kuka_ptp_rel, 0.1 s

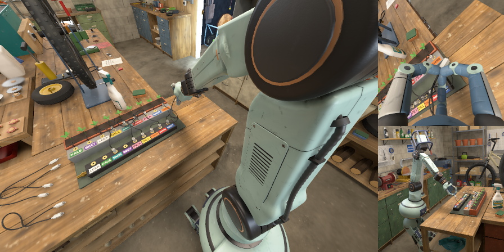R joints 15 1 125 93 6 59, 512 -118 1087, 71 -11 -69, -69 -32 -65, 1, tips 0 -9 132, 6 3 129, -7 6 132. Torso joints 267. Base. Camera 34 165 1510, 50 -37 -78, -60 -80 0

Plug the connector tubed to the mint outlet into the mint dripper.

PTP_REL {A1 0.86, A2 0.71, A3 -1.14, A4 -3.23, A5 3.74, A6 4.83}
GRIP(0.0)
